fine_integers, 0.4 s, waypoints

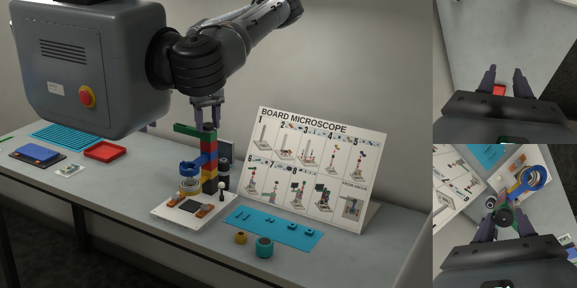R 427 6 250, 0 0 -100, -88 48 0, 46. L 454 276 177, 0 0 -100, -100 0 0, 38. Base. Camera -789 -844 914, 74 50 -44, 55 -83 -2
42673,567,25035,-15981,27009,5,4639,45379,27579,17716,22260,-22161,16,3838,0,0,0

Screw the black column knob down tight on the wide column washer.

42809,510,25026,-26379,17005,18,4639,45385,27581,17734,22262,-22159,18,3838,6,2,1
